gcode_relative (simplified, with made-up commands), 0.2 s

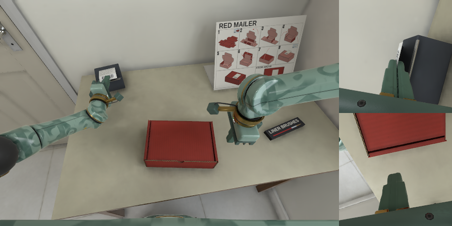R 363 -193 147, 0 0 -100, 100 -1 0, 0. L 677 276 102, 100 1 -6, -6 -4 -100, 0. Base. Head 0 55. Camera 129 0 619, 57 0 -82, 0 -100 0

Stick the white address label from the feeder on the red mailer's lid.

T2 G91 G1 X-0.2 Y0.1 Z24.1 A0.0 B-0.2 C-0.2 S0.2
